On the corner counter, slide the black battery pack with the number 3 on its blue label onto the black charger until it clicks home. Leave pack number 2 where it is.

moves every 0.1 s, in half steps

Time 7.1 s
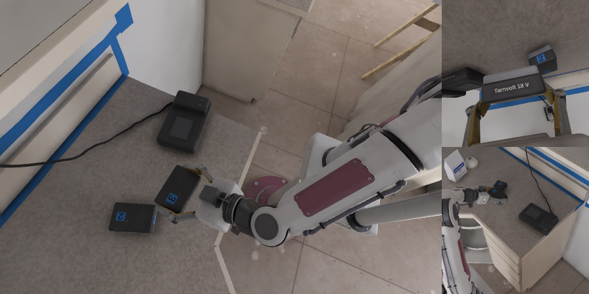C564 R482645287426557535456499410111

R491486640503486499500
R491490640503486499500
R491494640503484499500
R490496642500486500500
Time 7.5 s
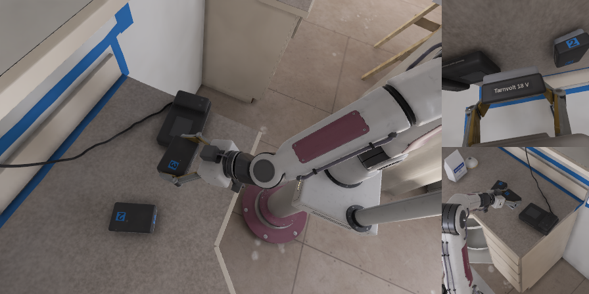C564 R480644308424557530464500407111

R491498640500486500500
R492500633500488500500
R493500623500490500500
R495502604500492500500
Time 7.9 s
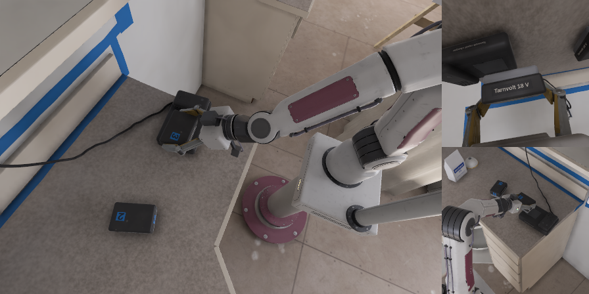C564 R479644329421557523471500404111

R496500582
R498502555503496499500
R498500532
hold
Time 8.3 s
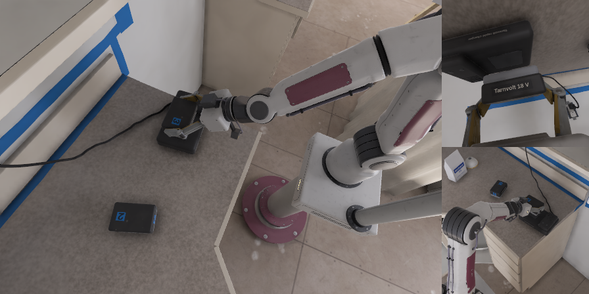C564 R478644340421558522474500403111

R499498506500500500500
hold
hold
hold
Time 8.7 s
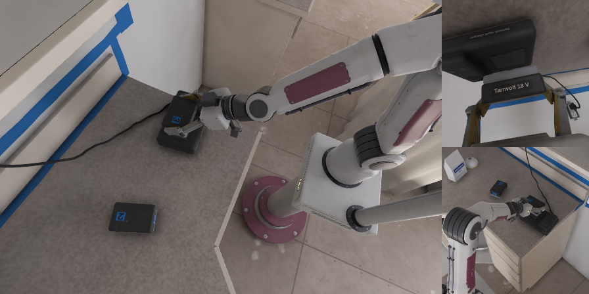C564 R478644340421558522474500403111

R500516500
R501534503
R501548503
R502546501
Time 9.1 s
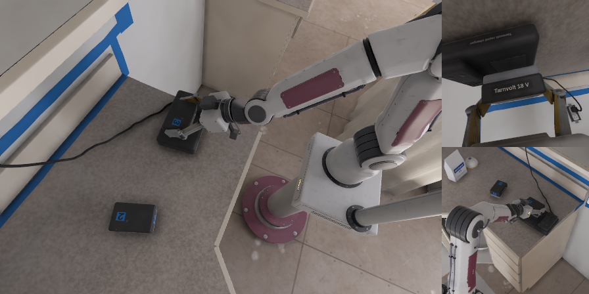C564 R478649341421557522474500403111

R500538500
R501532498
R500530500
R502530501
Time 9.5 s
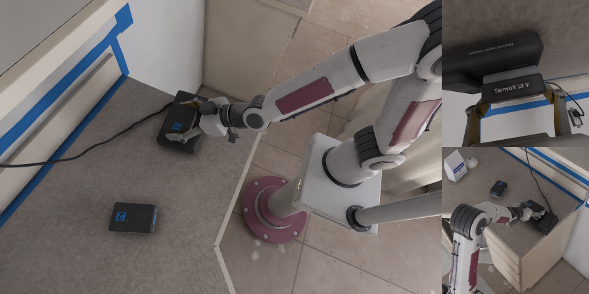C564 R478654341421557522474500404111

R502532501
R503542499
R503550499
R503552499
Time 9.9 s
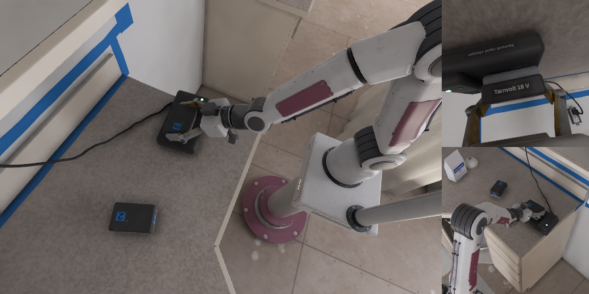C564 R478654341419555522474500404112

R501552498
hold
R503552499496500489500
hold
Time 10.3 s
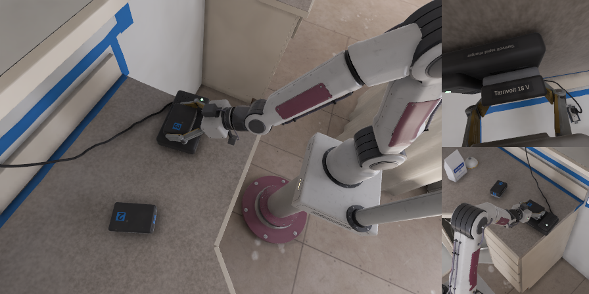C564 R478654341418553523474501404112

hold
hold
R500524500498500495500
R500504500501500498518
R500500500500500500500
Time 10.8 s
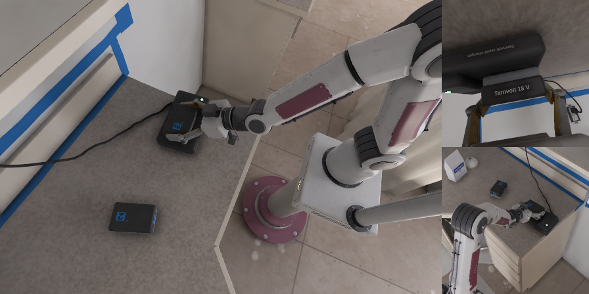C564 R478654341418553523474500404111

hold
hold
hold
R500500500
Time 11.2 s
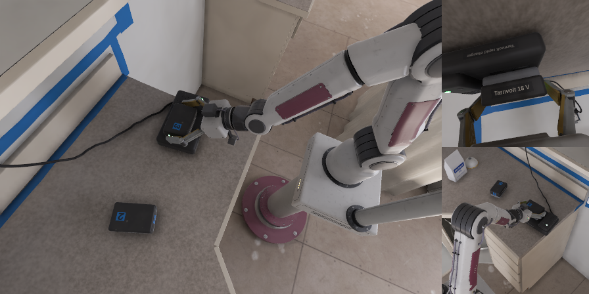C564 R478654341418553523474500404130

R502496501
R507484499
R515466496
R528440491
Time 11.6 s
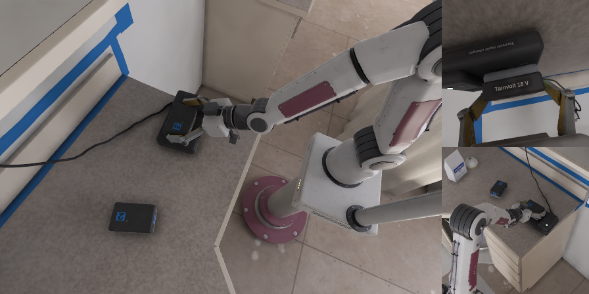C564 R479652341418553523474500404130

R544418488
R556404485
R563402484
R561410483
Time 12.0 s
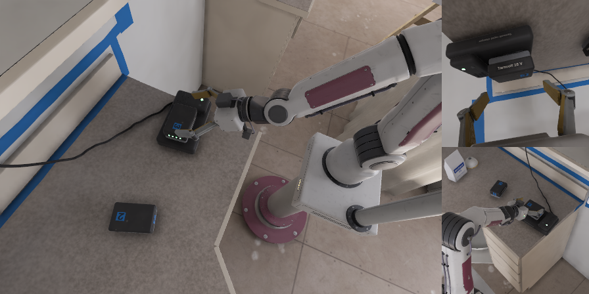C564 R487638338418553523474500404130

R556424485
R538448489
hold
hold
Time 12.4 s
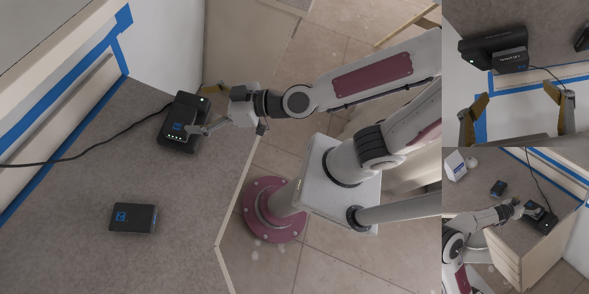C564 R493629337418553522474500403130

hold
hold
hold
hold
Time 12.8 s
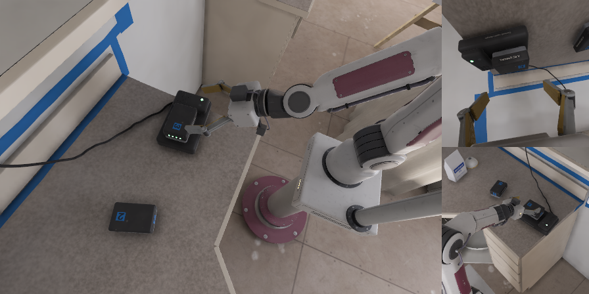C564 R493629337418553522474500404130

hold
hold
hold
hold
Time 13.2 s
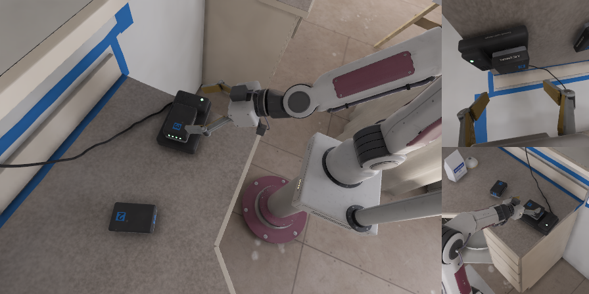C564 R493629337418553522474500404130

done
